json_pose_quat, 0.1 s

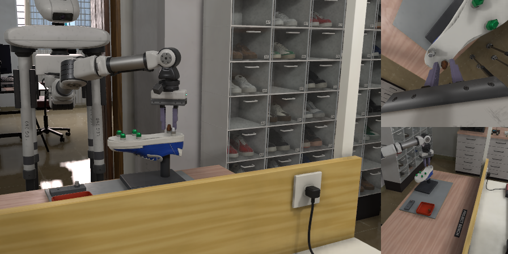R 788 326 190, 0 0 -100, -44 -90 0, 26. Camera 2117 -28 479, -93 30 -21, 30 95 1
{"arm": {"position": [0.788, 0.326, 0.190], "rotation": [0.001, -0.974, 0.227, 0.000], "gripper": 0.026}}

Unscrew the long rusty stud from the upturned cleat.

{"arm": {"rotation": [0.001, -0.892, 0.451, -0.001]}}
